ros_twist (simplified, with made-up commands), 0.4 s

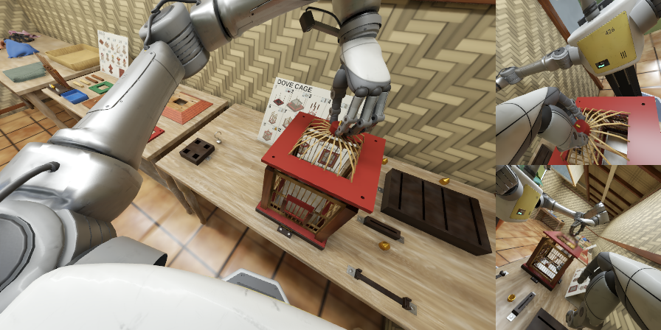R 513 -513 326, 6 34 -94, 16 93 34, 36, tips 13 15 134, 16 87 136, 7 47 80, -11 44 72. L 480 -74 363, -2 -3 -100, 87 49 -3, 23, tips 16 -34 136, 26 -73 137, 7 -75 139, -11 -82 131. Base. Camera 129 21 583, 61 20 -77, 31 -95 0

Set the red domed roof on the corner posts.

right_twist: {linear: {x: 0.000, y: 0.000, z: 0.000}, angular: {x: 0.00, y: 0.00, z: 0.00}}
right_gripper: {position: 0.036}
right_thumb: {thumb_x: 0.000, thumb_y: 0.000, thumb_z: 0.000}
right_index: {index_x: 0.000, index_y: 0.000, index_z: 0.000}
right_middle: {middle_x: 0.000, middle_y: 0.000, middle_z: 0.000}
right_ring: {ring_x: 0.000, ring_y: 0.000, ring_z: 0.000}
left_twist: {linear: {x: -0.003, y: 0.000, z: -0.016}, angular: {x: -0.02, y: 0.02, z: 0.00}}
left_gripper: {position: 0.009}
left_thumb: {thumb_x: 0.000, thumb_y: 0.000, thumb_z: 0.000}
left_index: {index_x: 0.000, index_y: 0.000, index_z: 0.000}
left_middle: {middle_x: 0.000, middle_y: 0.000, middle_z: 0.000}
left_ring: {ring_x: 0.000, ring_y: 0.000, ring_z: 0.000}
cmd_vel: {linear: {x: 0.000, y: 0.000}, angular: {z: 0.000}}
